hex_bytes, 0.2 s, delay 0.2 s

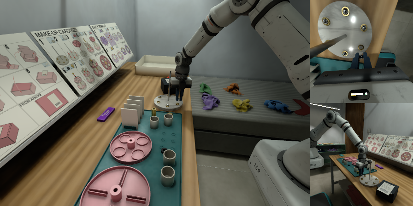R 148 415 787, 0 100 -1, 100 1 9, 12. Camera 483, 1 50 87, 100 -2 0

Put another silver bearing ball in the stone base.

8267EA85B7FD7F47FDFFF
